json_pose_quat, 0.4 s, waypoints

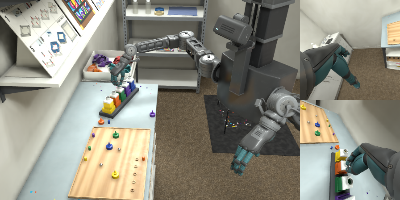R 359 -685 173, 0 0 -100, 100 1 0, 7, tips 14 33 125, 23 53 125, 6 58 126, -10 43 56. L 452 339 378, 1 0 -100, -100 0 -1, 96, tips 15 12 123, 21 -106 124, 4 -106 125, -13 -107 122. Base. Camera 1149 761 1103, -49 -69 -54, -81 58 0
{"right": {"position": [0.359, -0.685, 0.173], "rotation": [0.003, 0.702, 0.712, -0.001], "gripper": 0.007, "thumb": [0.014, 0.033, 0.125], "index": [0.023, 0.053, 0.125], "middle": [0.006, 0.058, 0.126], "ring": [-0.010, 0.043, 0.056]}, "left": {"position": [0.452, 0.339, 0.378], "rotation": [0.002, -0.708, 0.707, -0.003], "gripper": 0.096, "thumb": [0.015, 0.012, 0.123], "index": [0.021, -0.106, 0.124], "middle": [0.004, -0.106, 0.125], "ring": [-0.013, -0.107, 0.122]}, "base": [0.000, 0.000, 0.000]}

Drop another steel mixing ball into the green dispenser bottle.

{"right": {"position": [0.332, -0.730, 0.160], "rotation": [0.002, 0.705, 0.709, -0.001], "gripper": 0.000, "thumb": [0.014, 0.042, 0.123], "index": [0.023, 0.051, 0.124], "middle": [0.006, 0.052, 0.124], "ring": [-0.010, 0.042, 0.056]}}
